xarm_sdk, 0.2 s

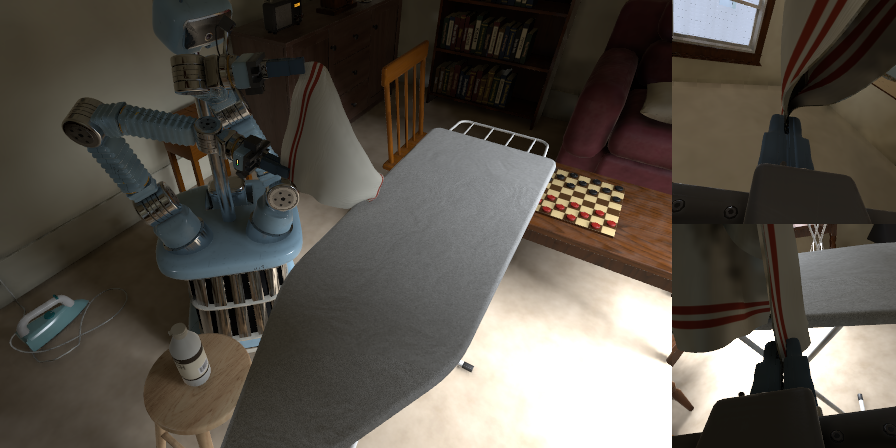R 356 206 950, 57 80 -21, 82 -58 2, 7. L 388 249 1214, 21 97 9, -96 23 -14, 2. Camera 1224 158 1521, -74 15 -65, 20 98 0
right.set_servo_cartesian([356.2, 205.9, 950.4, 174.3, -77.6, 60.4])
right.set_gripper_position(59)
left.set_servo_cartesian([388.5, 249.2, 1213.8, -57.1, 80.3, 20.1])
left.set_gripper_position(19)

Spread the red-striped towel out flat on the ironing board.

right.set_servo_cartesian([363.7, 198.5, 960.0, 153.5, -76.2, 80.6])
right.set_gripper_position(3)
left.set_servo_cartesian([382.4, 254.6, 1213.7, -71.6, 77.8, 3.9])
left.set_gripper_position(1)
